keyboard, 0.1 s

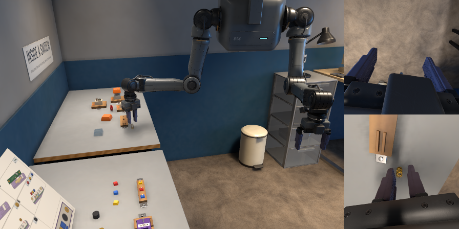R -237 596 1343, 0 100 0, 82 0 57, 26. L 575 554 951, 0 100 0, -100 0 6, 94. Base. Camera 643, -1 39 92, 100 2 0

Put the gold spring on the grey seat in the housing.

R> d1 r5 s7
